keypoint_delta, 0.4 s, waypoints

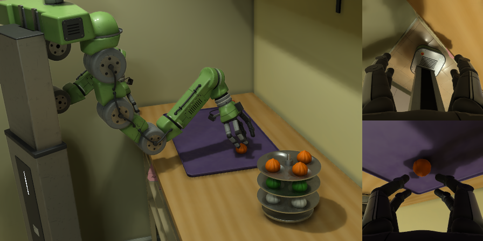R 187 753 1609, 44 87 -21, 43 0 90, 53, tips 18 -35 147, 18 34 147, -18 34 146, -18 -34 146. L -303 762 1958, 0 100 0, 83 0 -56, 126, tips 18 74 147, 18 -74 147, -18 -74 147, -18 74 147. Base. Camera 1663, -2 38 92, 100 6 0

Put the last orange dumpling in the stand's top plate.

R500528500498499496502499504t500500500i500500500m500500500r500500500 L500500500 B500500500
